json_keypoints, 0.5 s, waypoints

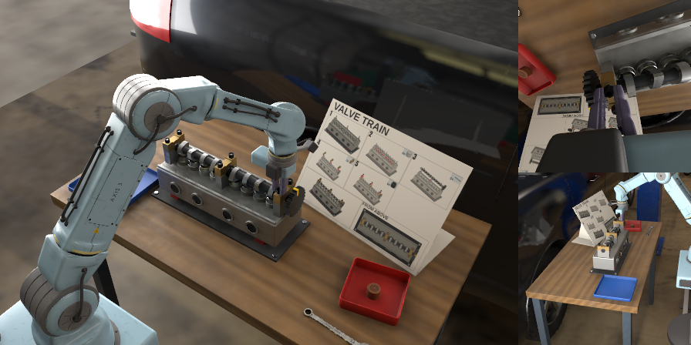R 575 -172 195, 0 -1 -100, 6 100 -1, 12. Base. Camera -224 -666 1030, 63 44 -64, 57 -82 0
{"arm": {"points": [574.9, -171.0, 315.3, 573.9, -187.5, 195.4, 575.9, -155.7, 195.2]}, "base": [0.0, 0.0, 0.000]}

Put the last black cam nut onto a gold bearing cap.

{"arm": {"points": [573.0, -169.3, 314.3, 568.6, -178.9, 194.3, 577.4, -160.8, 194.2]}, "base": [0.0, -0.1, 0.000]}
